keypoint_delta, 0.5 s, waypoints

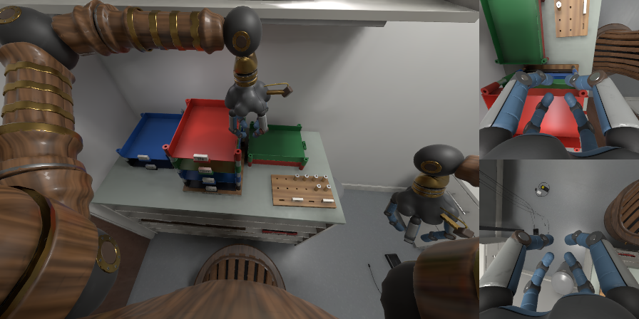R 578 576 120, 27 87 -42, -60 49 63, 38, tips 0 -29 179, 29 0 179, 0 29 179, -29 0 179. L 36 392 420, 11 99 6, 63 -2 -78, 40, tips 0 30 179, 30 0 179, 1 -30 178, -30 0 179. Base. Head 5 54. Camera 768, 0 81 59, 100 0 0

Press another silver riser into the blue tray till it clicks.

R500500500500500500500500500t500499500i500500500m499501500r499500500 L663609479506497489499502494t500500500i500499499m500500500r500500499
